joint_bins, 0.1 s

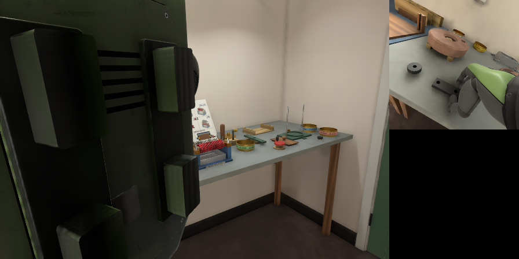R joints 16 12 92 -72 33, 585 -255 -3, 9 14 -99, 87 -50 1, 10, tips 17 30 106, 18 65 108, 6 45 62, -10 43 56. Torso joints 693. Base. Camera -148 95 438, 50 -83 -25, -86 -50 -5

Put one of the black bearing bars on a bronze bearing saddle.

129 128 130 125 127 0 128 127 128 128 129 128 128 128 129 128 128 128 128 128 128 128
